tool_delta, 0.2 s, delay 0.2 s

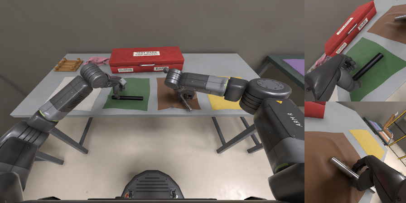R 185 520 457, 0 100 0, 92 0 40, 22, tips 15 27 124, 24 64 126, 6 65 125, -10 40 66, -22 39 60. L -178 459 440, 0 100 0, -21 0 -98, 40, tips 15 -19 124, 21 -74 125, 4 -75 125, -12 -75 122, -27 -76 109. Base. Head 0 49. Camera 1395, 0 77 64, 100 0 0

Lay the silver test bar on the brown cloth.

R500501490500500500482t502524492i498488496m499486495r500500497l501500498 L500500500500500500501t499500500i500499500m500500500r500500500l500500500 B500500500
